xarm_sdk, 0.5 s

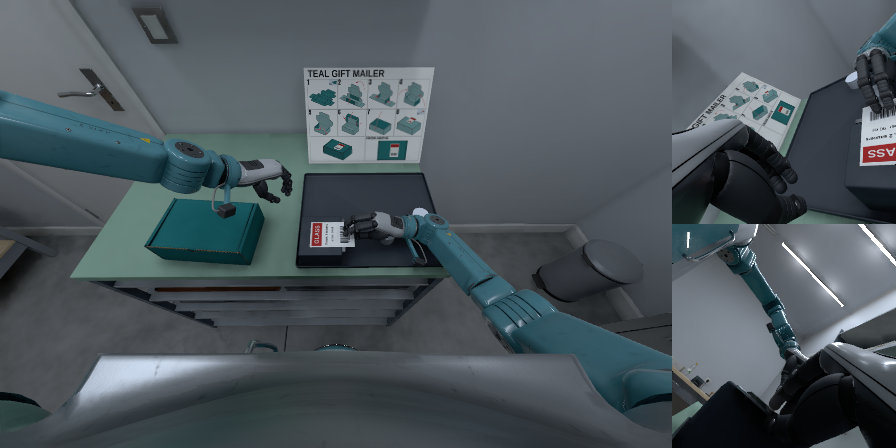R 421 -35 83, 0 90 -44, 0 44 90, 6, tips 16 37 125, 21 58 125, 4 57 125. L 488 138 158, 14 -15 -98, -68 71 -21, 14, tips 15 -32 125, 21 -61 125, 4 -62 125. Base. Head 0 56. Camera 116 0 582, 56 0 -83, 0 -100 0
right.set_servo_cartesian([421.4, -35.3, 82.6, 116.0, 0.1, -179.6])
right.set_gripper_position(49)
right.move_thumb(15.6, 37.1, 124.6)
right.move_index(21.2, 58.0, 125.4)
right.move_middle(4.3, 57.2, 125.3)
left.set_servo_cartesian([488.4, 138.1, 157.6, -168.0, -0.3, -136.2])
left.set_gripper_position(125)
left.move_thumb(15.3, -32.3, 124.6)
left.move_index(20.9, -61.4, 125.3)
left.move_middle(4.0, -61.6, 125.4)
base.move(0.0, 0.0, 0.0)
head.move(0.1, 56.2)

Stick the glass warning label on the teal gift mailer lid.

right.set_servo_cartesian([421.4, -35.4, 82.5, 116.0, 0.1, -179.6])
right.set_gripper_position(0)
right.move_thumb(15.8, 45.7, 123.1)
right.move_index(20.8, 51.8, 124.4)
right.move_middle(4.2, 52.6, 124.6)
left.set_gripper_position(128)
left.move_thumb(15.4, -32.4, 124.8)
left.move_index(20.8, -61.6, 125.4)
left.move_middle(4.0, -61.8, 125.5)
base.move(0.0, 0.2, 0.0)
head.move(0.2, 56.0)
